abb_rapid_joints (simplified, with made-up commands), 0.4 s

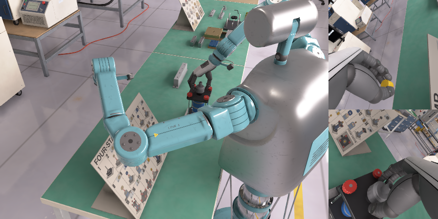R joints 128 30 -138 121 67 -20 50, 432 -75 1003, 0 0 -100, 58 81 0, 46, tips 15 16 124, 24 77 125, 6 77 126. L joints 68 69 -40 100 81 -78 5, 511 383 1117, 0 0 -100, -94 34 0, 13, tips 16 -31 124, 24 -57 125, 6 -61 125. Torso joints 339. Base. Camera -310 844 1783, 58 -54 -62, -68 -74 0
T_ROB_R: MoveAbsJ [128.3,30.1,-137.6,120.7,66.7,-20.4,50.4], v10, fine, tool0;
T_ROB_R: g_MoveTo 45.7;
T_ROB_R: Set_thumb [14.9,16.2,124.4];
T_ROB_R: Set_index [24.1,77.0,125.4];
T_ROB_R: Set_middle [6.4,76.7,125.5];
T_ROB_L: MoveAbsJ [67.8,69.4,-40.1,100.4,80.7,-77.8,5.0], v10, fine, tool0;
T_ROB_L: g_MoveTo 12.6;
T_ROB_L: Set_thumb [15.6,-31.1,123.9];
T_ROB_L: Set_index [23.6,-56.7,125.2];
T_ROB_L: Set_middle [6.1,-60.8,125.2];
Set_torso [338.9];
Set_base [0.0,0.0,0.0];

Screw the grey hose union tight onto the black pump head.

T_ROB_R: MoveAbsJ [130.2,27.9,-141.5,116.2,102.9,-12.4,6.3], v50, fine, tool0;
T_ROB_R: g_MoveTo 45.1;
T_ROB_R: Set_thumb [15.0,16.0,124.4];
T_ROB_R: Set_index [24.1,77.2,125.4];
T_ROB_R: Set_middle [6.4,76.3,125.5];
T_ROB_L: MoveAbsJ [68.0,69.2,-40.1,100.4,80.6,-78.0,5.1], v10, fine, tool0;
T_ROB_L: g_MoveTo 0.0;
T_ROB_L: Set_thumb [14.6,-43.1,120.9];
T_ROB_L: Set_index [23.5,-53.3,124.4];
T_ROB_L: Set_middle [5.7,-51.6,121.5];
Set_base [-0.1,0.1,0.0];
